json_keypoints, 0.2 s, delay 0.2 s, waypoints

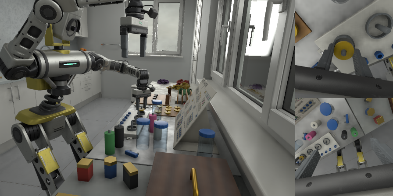R 491 -29 400, 0 0 -100, 0 -100 0, 110. L 293 370 61, -1 0 -100, -42 -91 1, 41. Base. Camera 895 -660 420, -46 85 -24, 87 49 3
{"right": {"points": [490.7, -28.9, 520.0, 490.7, 36.2, 400.1, 490.8, -93.8, 400.0]}, "left": {"points": [294.0, 370.1, 180.6, 280.1, 342.3, 60.8, 305.7, 397.2, 60.4]}, "base": [0.0, 0.0, 0.000]}

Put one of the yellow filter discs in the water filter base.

{"right": {"points": [490.9, -28.8, 520.8, 490.9, 36.3, 400.9, 490.9, -93.7, 400.8]}, "left": {"points": [292.6, 369.4, 164.6, 282.3, 346.8, 44.5, 303.5, 392.7, 44.7]}, "base": [-0.5, 0.0, 0.000]}
